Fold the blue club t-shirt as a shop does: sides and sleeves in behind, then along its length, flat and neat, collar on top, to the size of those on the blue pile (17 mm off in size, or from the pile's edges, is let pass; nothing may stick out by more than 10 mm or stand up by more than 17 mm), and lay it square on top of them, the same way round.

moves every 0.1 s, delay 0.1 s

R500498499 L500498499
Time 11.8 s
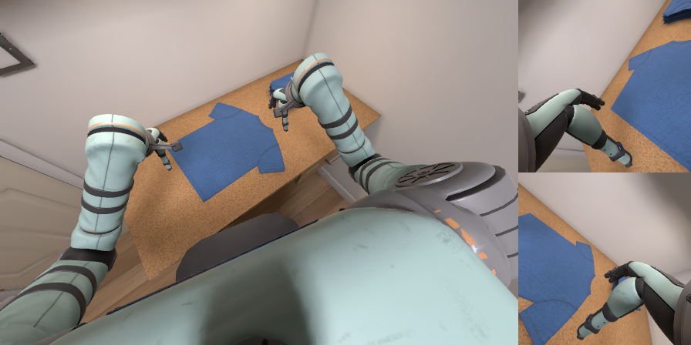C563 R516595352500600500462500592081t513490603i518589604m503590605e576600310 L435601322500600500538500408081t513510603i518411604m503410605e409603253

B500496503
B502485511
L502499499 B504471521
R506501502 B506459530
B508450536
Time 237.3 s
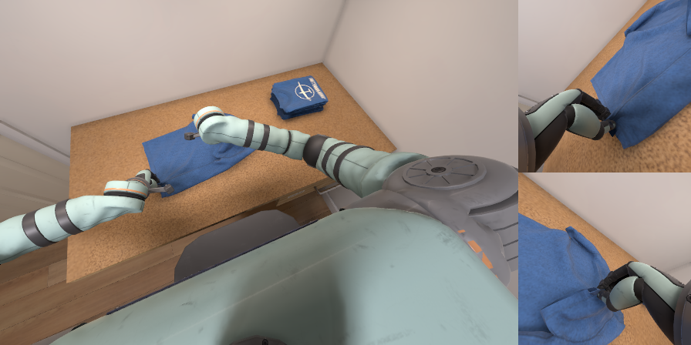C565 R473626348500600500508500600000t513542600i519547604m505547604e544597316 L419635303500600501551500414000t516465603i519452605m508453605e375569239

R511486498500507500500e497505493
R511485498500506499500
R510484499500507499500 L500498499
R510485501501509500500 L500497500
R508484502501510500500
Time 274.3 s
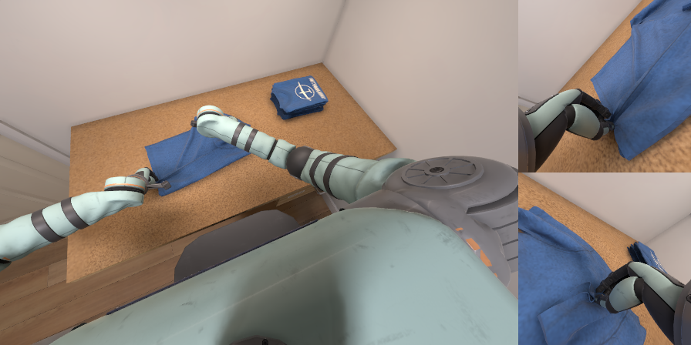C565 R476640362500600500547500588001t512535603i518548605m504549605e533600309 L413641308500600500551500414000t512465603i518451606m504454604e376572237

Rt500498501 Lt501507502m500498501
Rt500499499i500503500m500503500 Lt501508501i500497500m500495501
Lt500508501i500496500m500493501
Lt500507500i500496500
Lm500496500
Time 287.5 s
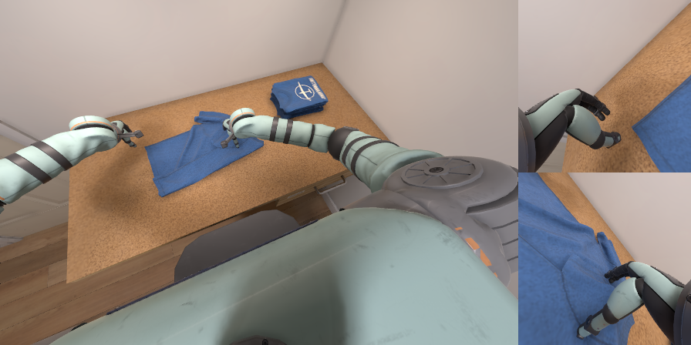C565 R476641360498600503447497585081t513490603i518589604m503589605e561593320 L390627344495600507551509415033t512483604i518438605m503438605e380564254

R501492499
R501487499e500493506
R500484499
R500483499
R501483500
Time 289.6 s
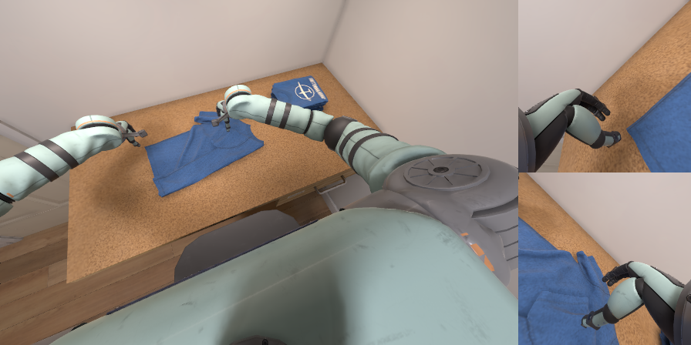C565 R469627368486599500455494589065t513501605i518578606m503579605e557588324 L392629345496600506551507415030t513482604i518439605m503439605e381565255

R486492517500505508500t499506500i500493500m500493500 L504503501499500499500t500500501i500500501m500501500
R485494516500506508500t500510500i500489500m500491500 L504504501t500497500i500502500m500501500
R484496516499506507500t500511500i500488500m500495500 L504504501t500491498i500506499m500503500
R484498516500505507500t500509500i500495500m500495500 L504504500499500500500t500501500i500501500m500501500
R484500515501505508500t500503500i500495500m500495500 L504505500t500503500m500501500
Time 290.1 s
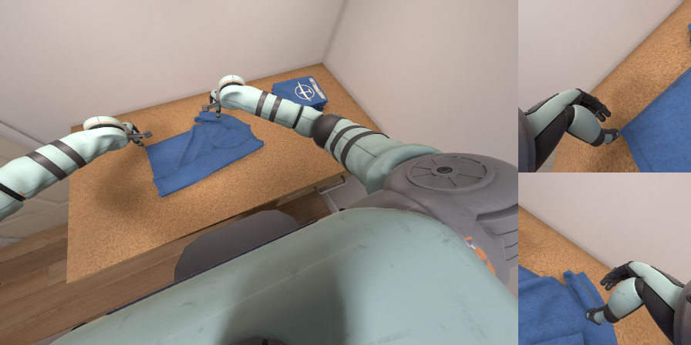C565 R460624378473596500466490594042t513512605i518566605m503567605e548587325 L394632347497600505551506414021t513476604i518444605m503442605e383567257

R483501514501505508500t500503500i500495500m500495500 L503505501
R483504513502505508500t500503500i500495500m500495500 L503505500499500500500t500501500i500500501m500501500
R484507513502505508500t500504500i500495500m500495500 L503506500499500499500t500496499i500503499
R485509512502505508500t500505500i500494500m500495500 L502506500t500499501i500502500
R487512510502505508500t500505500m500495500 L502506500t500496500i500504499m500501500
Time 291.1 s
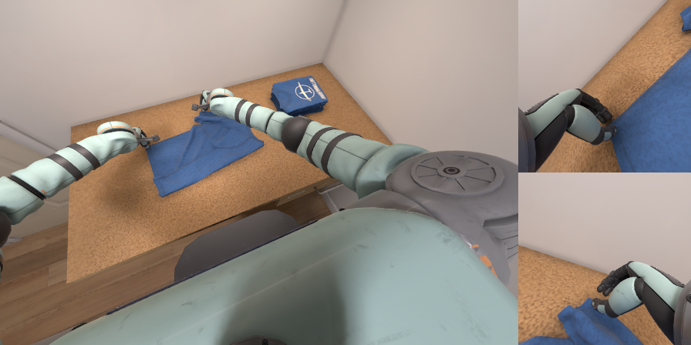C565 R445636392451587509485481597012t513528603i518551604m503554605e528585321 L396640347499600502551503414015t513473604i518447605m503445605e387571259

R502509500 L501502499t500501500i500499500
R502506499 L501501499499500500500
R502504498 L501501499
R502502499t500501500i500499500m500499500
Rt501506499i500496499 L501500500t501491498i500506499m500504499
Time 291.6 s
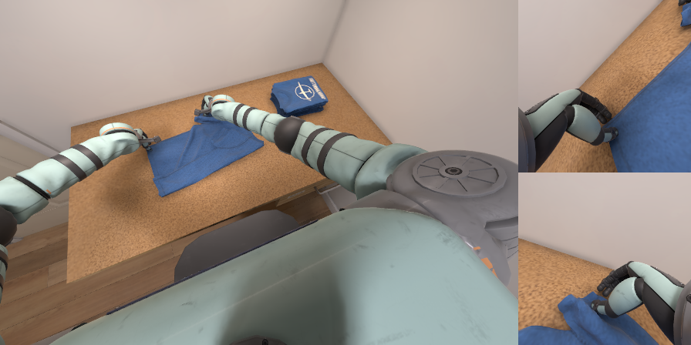C565 R444641392450586509485481597017t513524604i518554605m503554605e523585320 L396642347499600501551502414017t513475604i518445605m503445605e387572260

R501498500t500501500i500498500 L500500501t502480493i499514495m500508497
R500498501t500505499i500497499m500499500 L500500502t504469485i499521491m500511495
R500498501t501515495i499490497m500495498 L500499502t504471483i499520490m501511495
R501497500t499502501i500498501m500496501 L500498501
R502497500t500506498i500496499m500497499 L500498500t504474484
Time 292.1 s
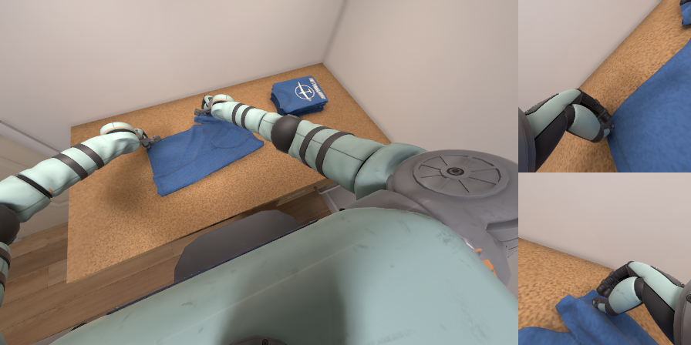C565 R444642393451587509485481597005t513532603i517548604m503552604e521583319 L396643348499600501551502414000t514464601i517453603m504455602e388572261

R502497500t502518491i499487494m500493497 L500498500t504473484i499520490m500505498
R501497500t505532481i499477488m501488494 L500498501m500506498
R501497500t504527483i499480489 L500498501t503473483i498522489
Rt506523485 L500498501t504472483m500507497
Rt505523485i499479488m500493497
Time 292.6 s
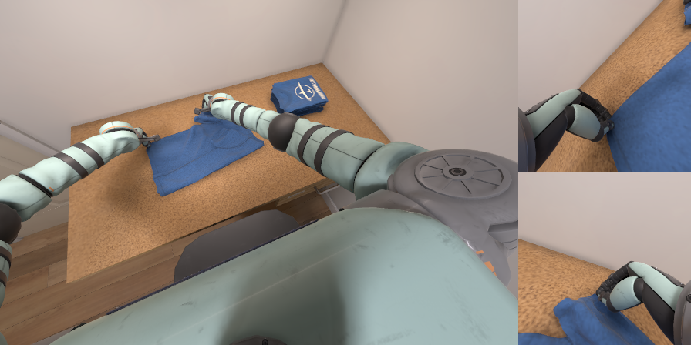C565 R444641394451586509485481597000t512542600i517544604m504544602e519581320 L395643349499600501551502414000t514464601i517452604m505456602e388572261

Rt505523485 Li498523488m499507496
Rm499492497 Lt503471482
R502498498 Lm500507497
Rt506524484 Li498524488
Ri498481489
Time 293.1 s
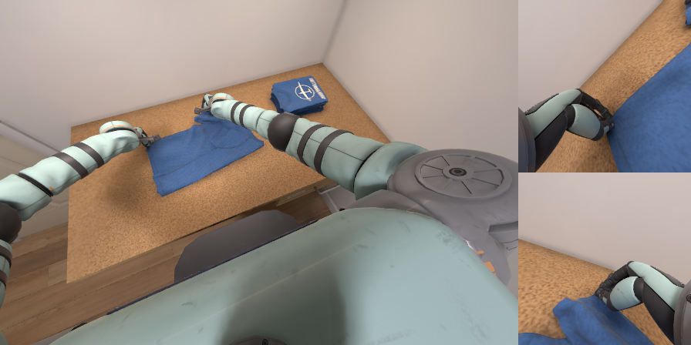C565 R444642394451587509485481597000t511543600i518541603m503542602e519581320 L395642349499600501551502414000t514463602i518452604m503459601e388572261

Rm502492496 Lt504470481i498525487m501506497
R502497498t506521486
hold
Lt504469480m500507496
hold
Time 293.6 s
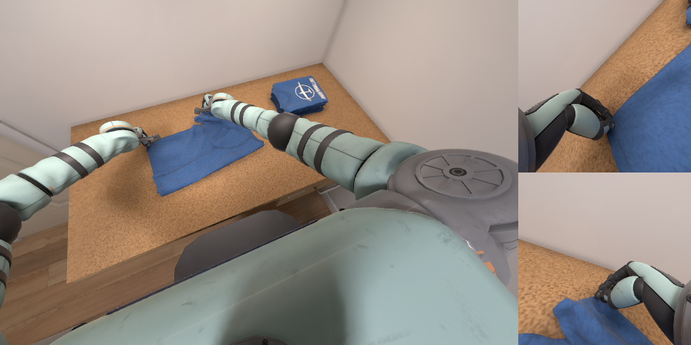C565 R444641394451587509485481597000t511549597i517537601m502541602e519581320 L395642349499600501552502414000t514463602i518453605m504459602e388572261

L501498499i498525486
R502497498 Lt504469480i498526486m502505498
Rt506517488
R503496499m502493496 L500498499
R504494500
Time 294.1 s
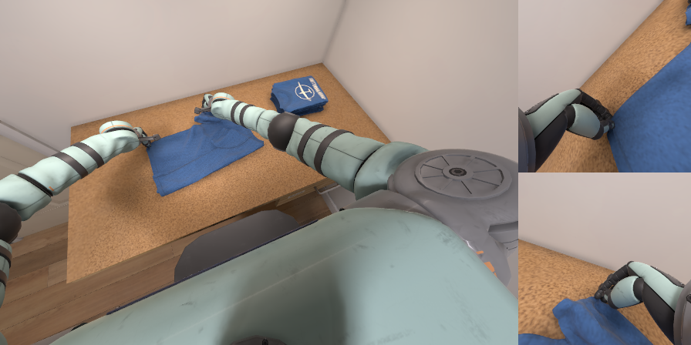C565 R444641394451587509485481597000t511549597i517537601m502541602e519581320 L395642349499600501552502414000t514463603i518452605m506461602e388572261

R505493501 L500497498m498506496
R505492501501500500500
R505492502m500492496 L499497498
R505492503 L499496497
R505492503501500500500t505517488i498486492m500493496 L499496497
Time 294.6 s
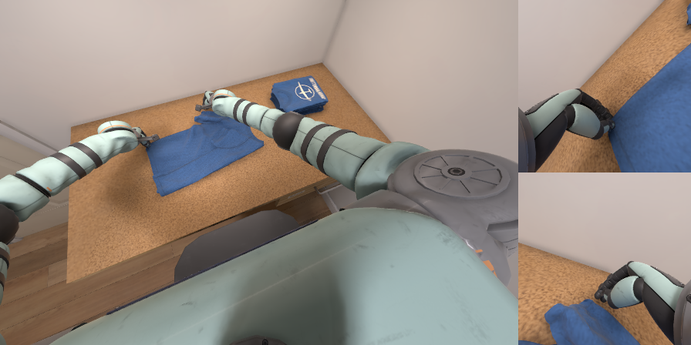C565 R446639396451587510485480597000t512549597i517536601m504541603e522582321 L394642349499600501552502414000t515463603i518453605m506461602e388572261

R506492502t503510494i499491494m500496498 L499496498
R506493503501500501500t502504499i500495496m501498499 L499496498
R506493503t501497503i501500499m501501501 L499496498
R506494503501500500500t500490506i503505502m500503502 L499497497
R506494503t500488506i504506504m500503502 L499497497
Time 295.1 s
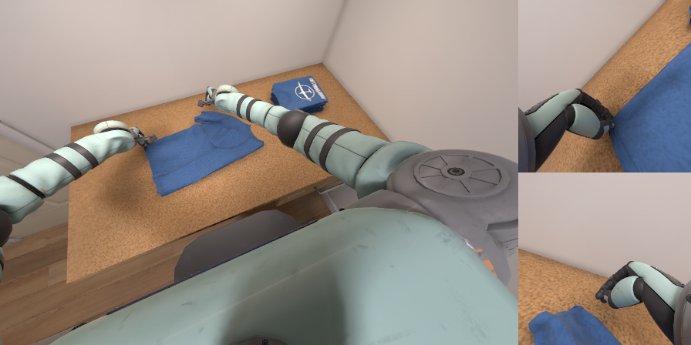C565 R448636399450586511485479597000t511548599i516537600m503541603e526582323 L393641348499600501551502414000t515463603i518453605m506461602e386571260

R505494503t499487505 L499496498
R505495502t498488504m500502501 L500496498
R505496502501500500500t498489503i501501501m500501501 L500497498
R504497501t497490503 L500498498
R503497500t497490503i501502501
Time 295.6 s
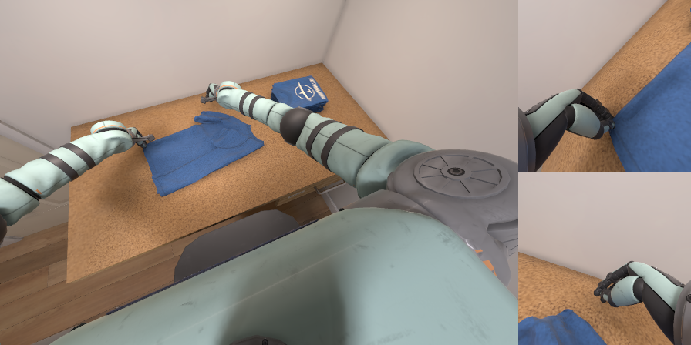C565 R450634401451586512485478596000t512547600i520541603m503542604e527581324 L393640347499600501551502414000t515463603i518453605m506461602e386570259

R503498499 L500497499
R502498499i502502502
L501498499
Rt496490503
Ri501502500
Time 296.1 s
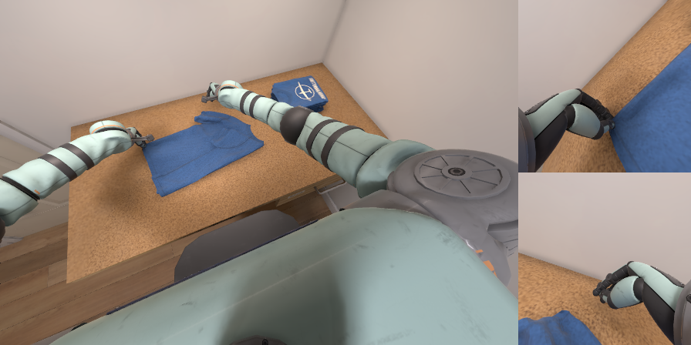C565 R451634402451586512485478596000t512546600i521541605m503541604e527581324 L392640347499600501551502414000t515463603i518453605m506461602e385570258

hold
Rm500503501
R502498497
R502497497
R502497497
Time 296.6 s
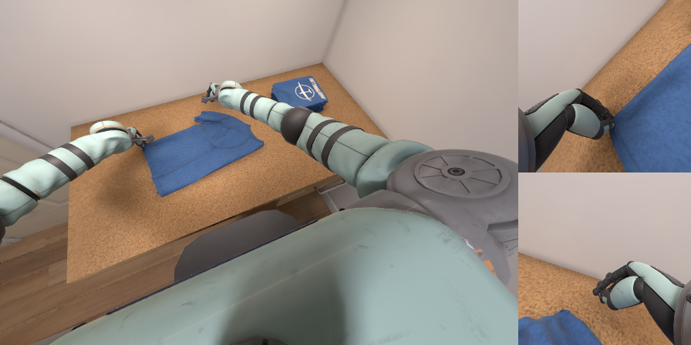C565 R451634402451586512485478596000t513545599i522541604m503540604e527581324 L392640347499600501551502414000t515463603i518453605m506461602e385570258

hold
hold
R499498493498501500500
R497498489496501499500t496491503i500502501m500504501
R496498487495501499500t496485504i501507502m499509502
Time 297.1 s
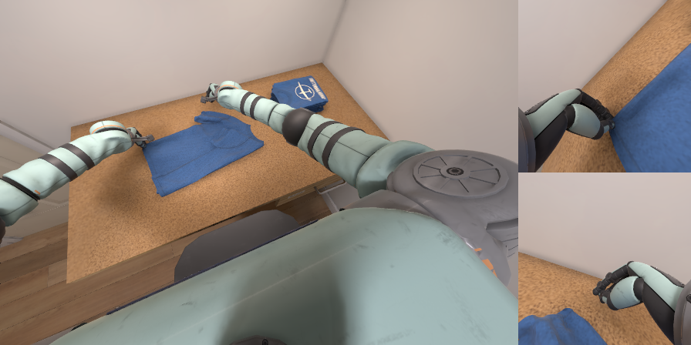C565 R451634400451587511485480597000t513544599i522541604m503540604e528582324 L392640347499600501551502414000t515463603i518453605m506461602e385570258

R496497487495501499500i501508502m500508502
R497497487495501499500t496480504i502511501m499511502
R497498487495501499500t499492502i500505500m500504500
R496498487495501499500t501491501i498507500m500507500
R496498488496501499500t502489501i498510500m501510500
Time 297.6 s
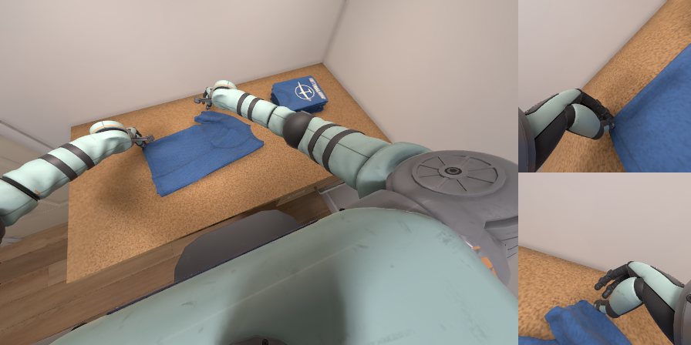C565 R448634393453588503487490599012t509527604i523552606m503551605e529584323 L392640347499600501551502414000t515463603i518453605m506461602e385570258

R498500492498501499500m501510500
R500501497t501494500i499506499
R502504499t501498500i498502500
R502506499i498501500
R501507499t501500500
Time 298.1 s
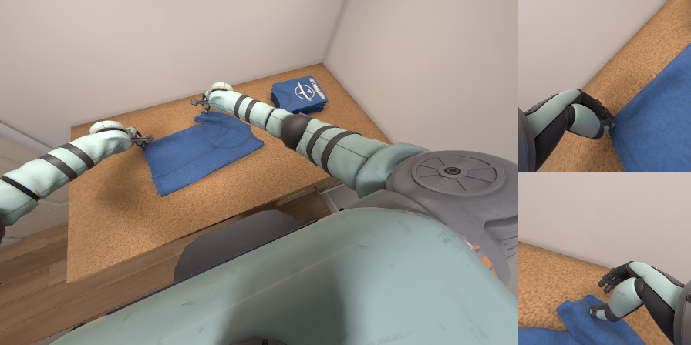C565 R447635391454589501488493599032t511517604i520562606m504562605e528584322 L392640347499600501551502414000t515463603i518453605m506461602e385570258

R501507499
R501507499t501501500i499499500
R501506499
R502504498t501500500
R502502498
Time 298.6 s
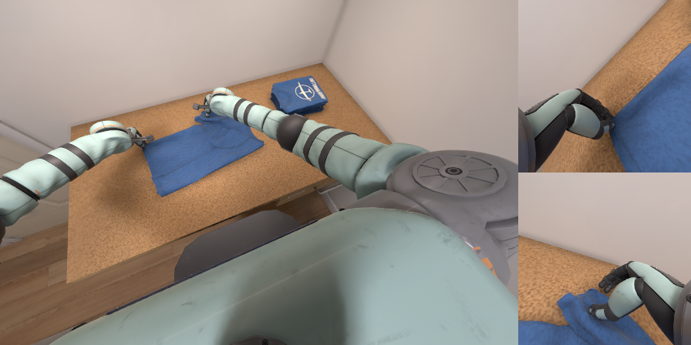C565 R447640391454589501488493599032t512517604i518561606m504562605e525584321 L392640347499600501551502414000t515463603i518453605m506461602e385570258

hold
hold
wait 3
R501499499
hold
R501498498
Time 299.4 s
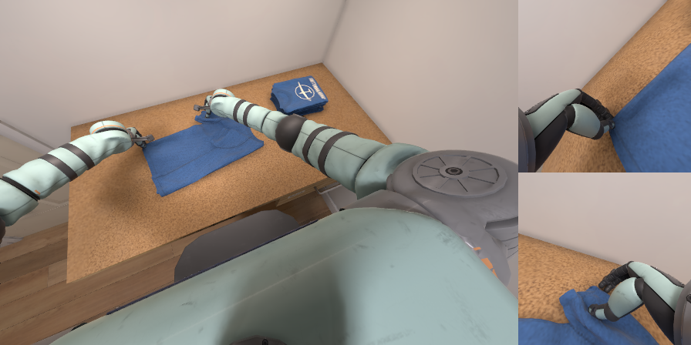C565 R447641391454589501488493599032t513517604i518561606m504562605e524584321 L392640347499600501551502414000t515463603i518453605m506461602e385570258

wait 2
R502499498t500502500i500497499m500499500
Rt501510498i499492498m500496499
Rt500504500i500497500m500495500
R501498497t501512497i500492498m500495498
R501499497t502524491i499484494m500491497
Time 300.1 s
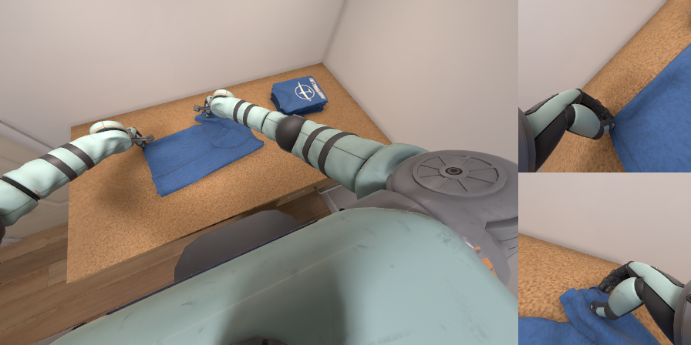C565 R447642391454589501488493599022t513523604i517556605m504559605e524584320 L392640347499600501551502414000t515463603i518453605m506461602e385570258

Rt503529487i499480492m500490496
Rt501516494i500489497m500494499
Rt500505499i500494499m500498501
R502499499t500497503i500497500m500501502
Rt500495503i500498500m500500501
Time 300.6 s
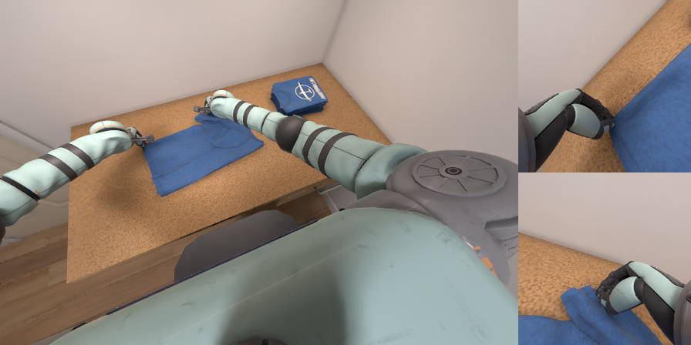C565 R447642391454589501488493599000t513541599i518546603m504549603e524584320 L392640347499600501551502414000t515463603i518453605m506461602e385570258

R501499498t500495502i500499500m500501501
Rt500495502
Rt500495502i500501501
Rt500495502m500502502
Ri500502501
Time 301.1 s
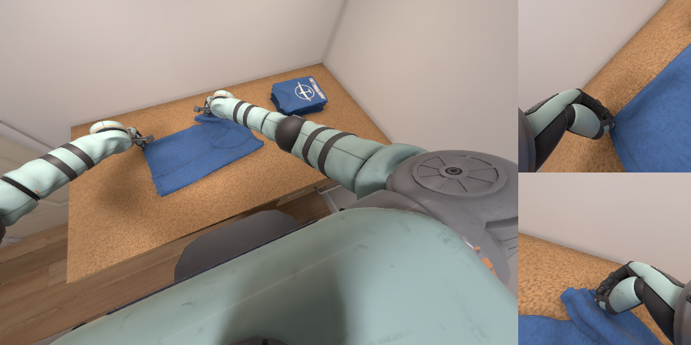C565 R447642391454589501488492599003t513532603i518547604m504549603e524584320 L392640347499600501551502414000t515463603i518453605m506461602e385570259

R502500498t500495501i500504501m500503502
Rt500494501i500506501m500505502
R501500498499500500500t499494501i500506501m500506502
Rt499494501i500504500m499506502
Rm499507502
Rt499496501m499507503
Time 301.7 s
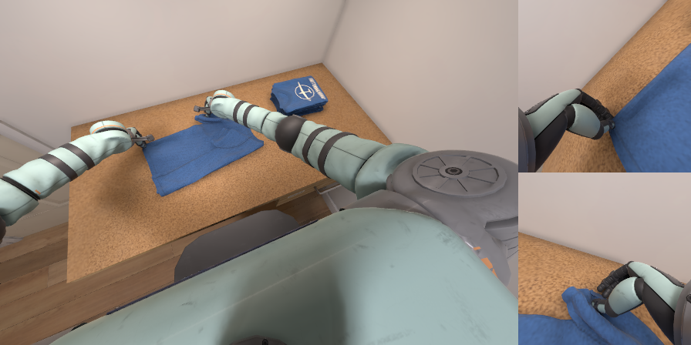C565 R447642391454589501488493599014t513526604i518554606m504550604e524584321 L392640347499600502551502414000t515463603i518453605m506461602e385570259

Rm500508502
Rt500503499i500498499m500503501
R502500498t501512497i500493498m500499500
Rt502520493i500488496m500495499
Rt503525489i499485494m500492497
Rt503525485i499484492m500489496
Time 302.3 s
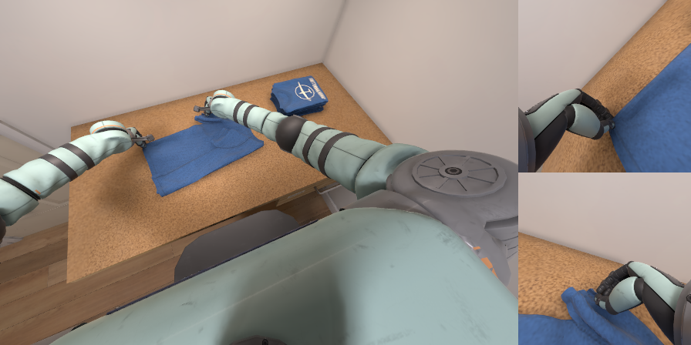C565 R447642391454589501488493599001t514536601i518547603m504551604e524584320 L392640347499600501551502414000t515463603i518453605m506461602e385570259

R502499497t504525485i499483492m500491497
Rt504521488i499484493m500494498
R502500497t504520488i499486493m501491497
Ri498486493m501490496
R502500497t505520487i498486493
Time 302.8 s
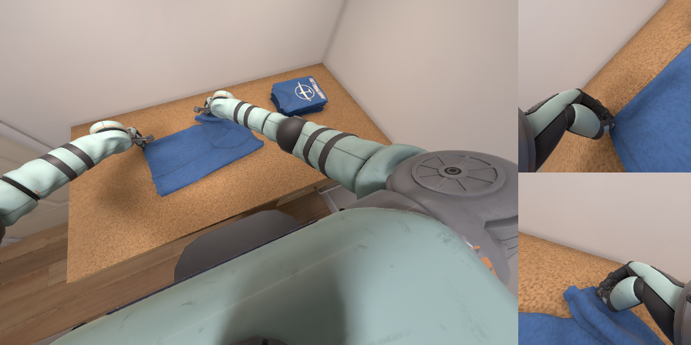C565 R447642390454589501488493599000t512544599i518541601m503548603e525585320 L392640347499600502551502414000t515463603i518453605m506461602e385570259

Rm501489496
Ri498486492
Rt506521486
Rm502489495
Rm502488495
Ri498486492
R502501498
hold
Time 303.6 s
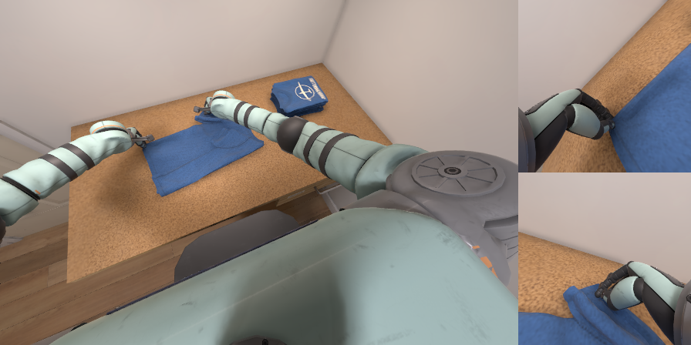C565 R447642390454589501488493599000t511547598i518538601m501546603e525585320 L392640347499600501551502414000t515463603i518453605m506461602e385570259

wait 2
R502500498t505516490i499490495m503490496
R502498498t503503499i500499500m503496499
R502497498t502484505i501513504m502505501
R501496498t501482506i501512504m502503501
R501495499t502473507i501517505m502510502
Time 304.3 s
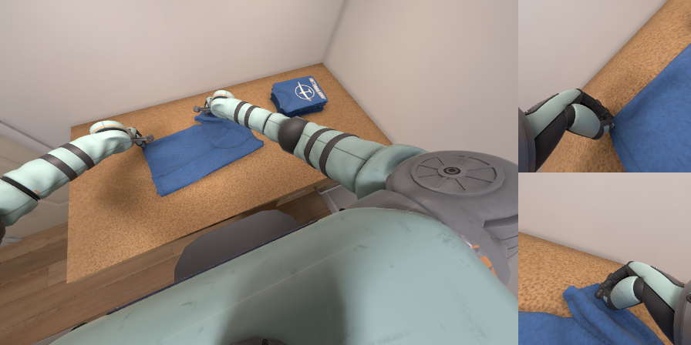C565 R447642390454589501488493599000t512546598i518540602m502548604e526585320 L392640347499600501551502414000t515463603i518453605m506461602e385570258

R501494499t503475507i500510503m502505501
R501491498t502483502i499510501m501508500
R502488497t500498500i499503500m500501500
R502486497t499497500i500507500m500505500
R502486497t499501500i500503500m500502500
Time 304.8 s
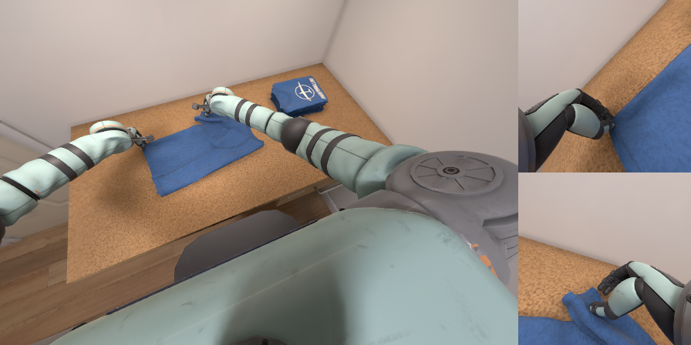C565 R447638389454589501488493599023t513521605i518555605m504556605e528586321 L392640347499600501551502414000t515463603i518453605m506461602e385570258

R502487498t500497500i500505500m500505500
R502487498
R502491498
hold
hold
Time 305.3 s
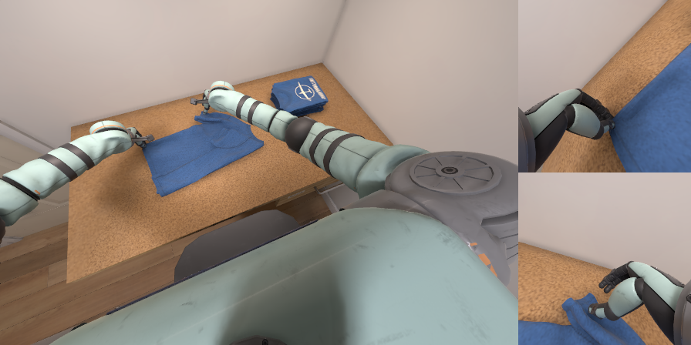C565 R448632389454589501488493599031t513518605i518561605m504562606e531587321 L392640347499600501551502414000t515463603i518453605m506461602e385570258

hold
hold
R500498499
R500499500
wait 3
R501497499 L501497499
Re501502503 Le499501502
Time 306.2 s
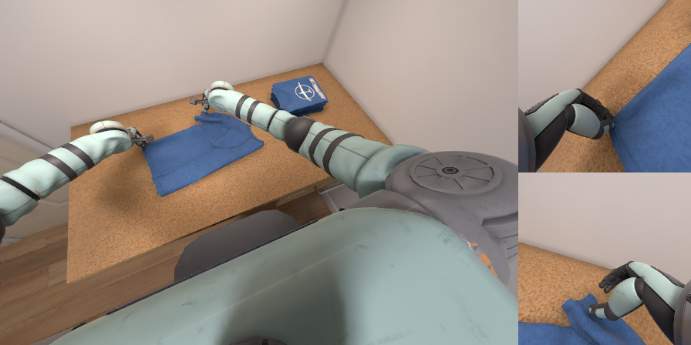C565 R447633389454589501488493599031t513518605i518561605m504562606e530586322 L392640347499600501551502414000t515463603i518453605m506461602e385570258

R501497499e503508504 Le496504502
Re504513505 Le494507501
Re504516506 L500497500e493508501
R501497499e505518507 Le492509501
Re504520508 Le491510501
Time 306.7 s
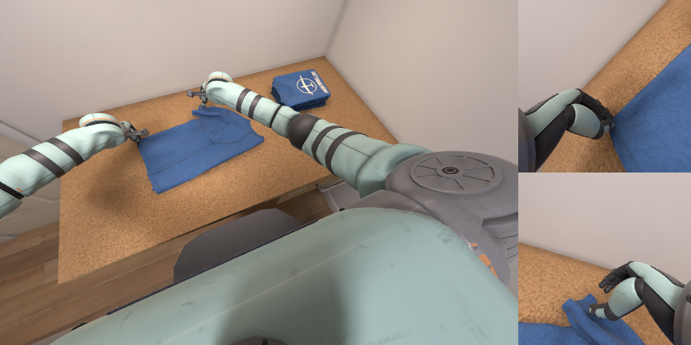C567 R448626386454589501488493599031t513518605i518561605m504562606e534585321 L393633344499600501551502414000t515463603i518453605m506461602e384566256

Re503521508 Le491510501
Re502520508 Le491510502
Re502518508 Le492510502
R501498499e501516507 Le494509502
R501499499e500513506 L501499499e495508503
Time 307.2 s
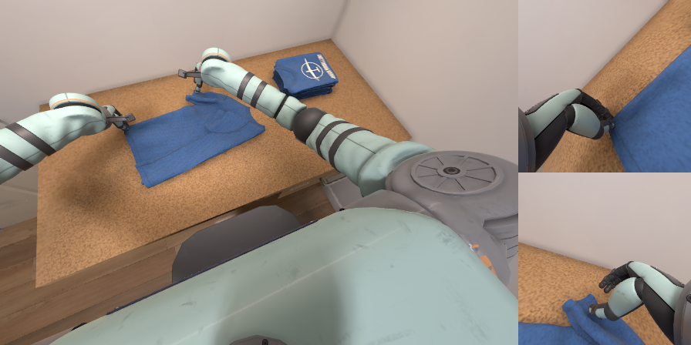C569 R451614381454589501488493599031t513518605i518561605m504562606e538585320 L396621339499600502551502414000t515463603i518453605m506461602e380560251

Re499510505 Le497506503
R501499499
hold
hold
hold
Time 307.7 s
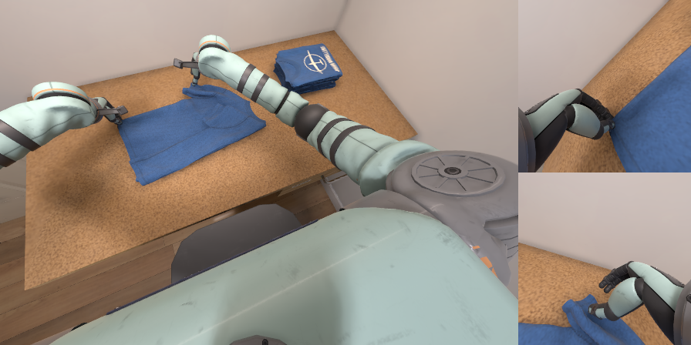C570 R452610380454589501488493599031t513518605i518561605m504562606e540586320 L397617338499600502551502414000t515463603i518453605m506461602e379558249

hold
hold
R500499499500500499500
R500499499500501497500
R499500500499503494500
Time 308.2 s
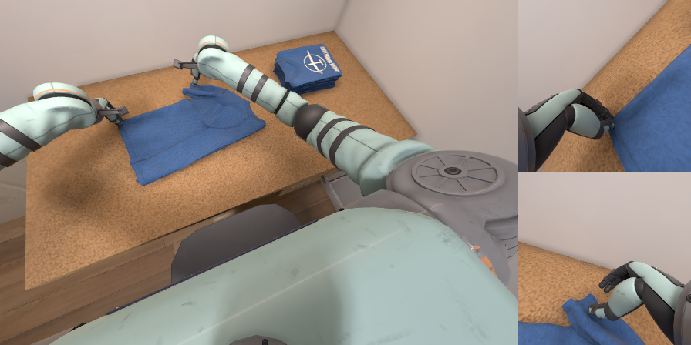C570 R452610380455589501489493599031t513518605i518561605m504562606e539586320 L397617338499600501551502414000t515463603i518453605m506461602e379558250

R498500500499504492500t500499500i500501500
R497501500499504490500
R497502500499505488500
R497501501498506488500
R497501501498506488500
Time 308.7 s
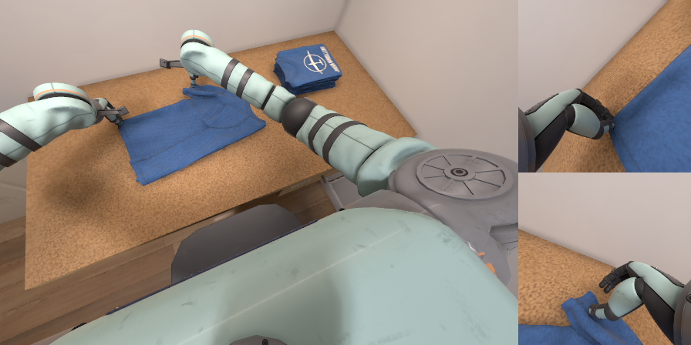C570 R450612380472596502496497600032t513517605i518562605m504562606e531582320 L397617338499600501551502414000t515463603i518453605m506461602e379558250

R497501500499506487500
R497501500499506487500
R498501500499505489500
R499500500499504491500
R500499500499503494500
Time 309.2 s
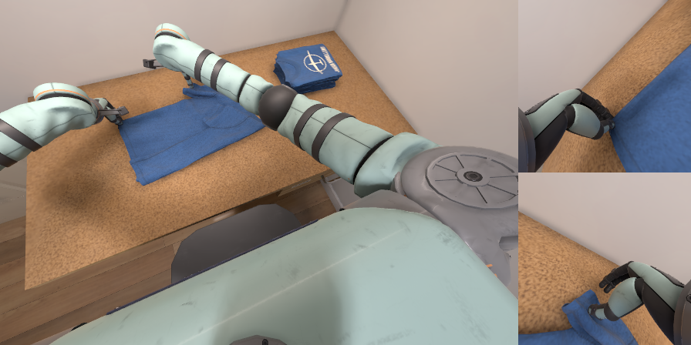C570 R449614381495600500506500600032t513517605i518562605m504562606e516572318 L397617338499600501551502414000t515463603i518453605m506461602e379558250

R501499499500502496500
R501501499
R502502499
R502504499
R502507499
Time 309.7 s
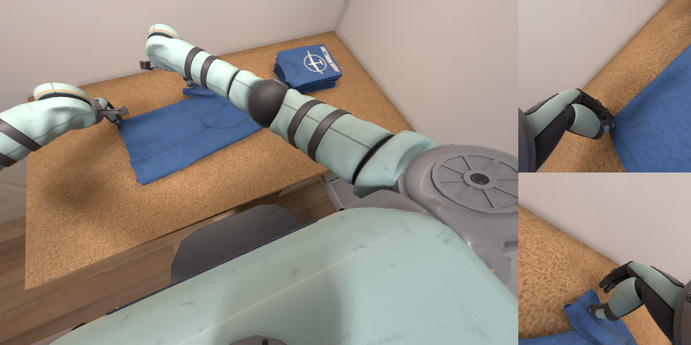C570 R449615381500600500509500600032t513517605i518562605m504562606e510567317 L397617338499600501551502414000t515463603i518453605m506461602e379558250

R502508498
R502507498
R502505498
R502503498
hold
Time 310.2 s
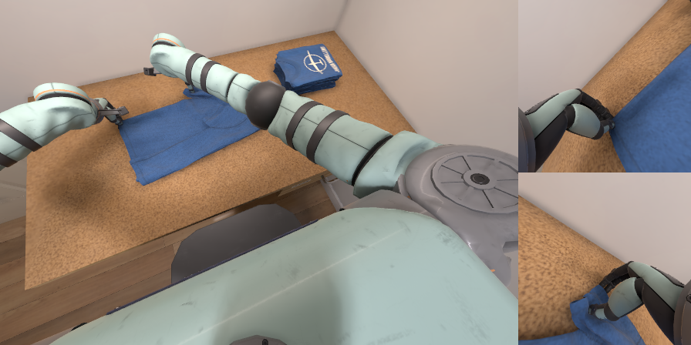C570 R448620381500600500509500600032t513517605i518562605m504562606e509568316 L397617338499600501551502414000t515463603i518453605m506461602e379558250

hold
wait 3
Rt499499500
R502500499
Rt500503500i500499500m500499500
R503499498t501511498i500494499m500496499
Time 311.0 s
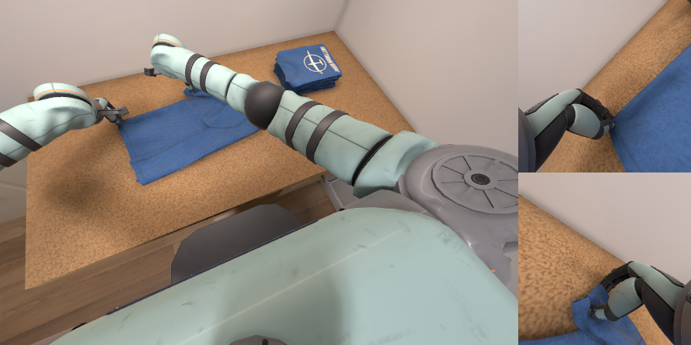C570 R448620382500600500509500600033t513517605i518562605m504562606e508567316 L397617338499600501551502414000t515463603i518453605m506461602e379558250

Rt500503500i500498500m500498500
Rt501511498i500493499m500496499
R502499499t502520494i499487497m500492498
Rt503531486i499479492m500488495
Rt502522490i500485495m500490497
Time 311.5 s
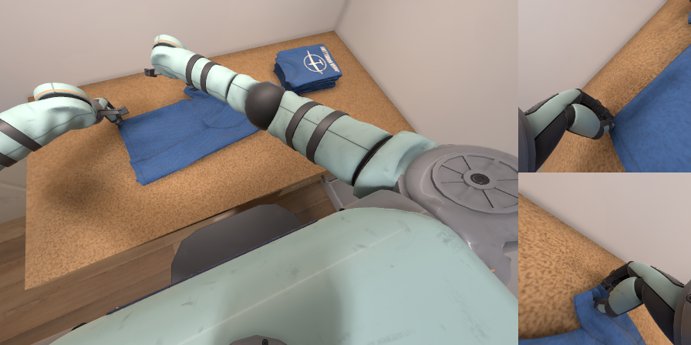C570 R449620381500600500509500600006t514534601i517550603m504554604e509568315 L397617338499600501551502414000t515463603i518453605m506461602e379558250

R502499498t501509497i500492498m500496500
Rt500503500i500496499m500499501
Rt499500501i500497500m500500501
R502499499t499499501i500498500
R502500499t499497501i500499500
Rt499496501
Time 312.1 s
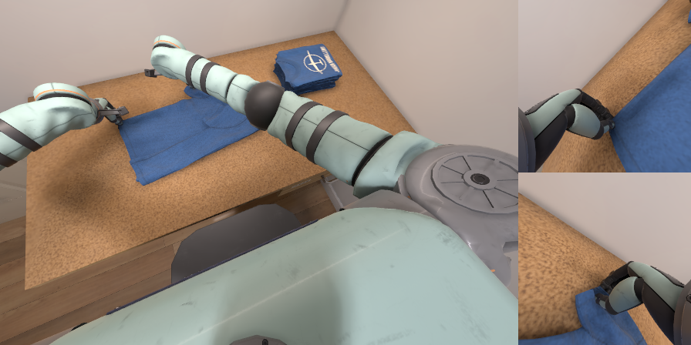C570 R448621382500600500509500600002t514535602i518549604m504550604e508567315 L397617338499600501551502414000t515463603i518453605m506461602e379558250

Rt499496502i500501501m500500501
Rt499496502
R503500498t499494502i500502501m500502501
Rt499493502m500501500
Rt499492502
Rt500495501i500501500
